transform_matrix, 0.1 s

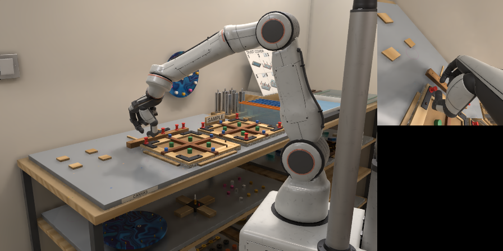R 679 -84 919, 1 -27 -96, 95 -29 9, 14, tips 24 41 155, 25 90 156, 9 63 95, -14 59 83, -31 58 75. Base. Camera -116 979 1312, 48 -84 -26, -87 -49 -1
matrix: 0.308 0.951 0.011 0.679 0.917 -0.293 -0.271 -0.084 -0.255 0.094 -0.962 0.919; gripper: 0.014; thumb: 0.024 0.041 0.155; index: 0.025 0.090 0.156; middle: 0.009 0.063 0.095; ring: -0.014 0.059 0.083; little: -0.031 0.058 0.075
base: 0.000 0.000 0.000

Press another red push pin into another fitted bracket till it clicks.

matrix: 0.306 0.952 0.004 0.683 0.915 -0.293 -0.278 -0.106 -0.263 0.089 -0.961 0.953; gripper: 0.012; thumb: 0.025 0.043 0.155; index: 0.025 0.090 0.157; middle: 0.009 0.063 0.103; ring: -0.014 0.055 0.089; little: -0.029 0.055 0.080
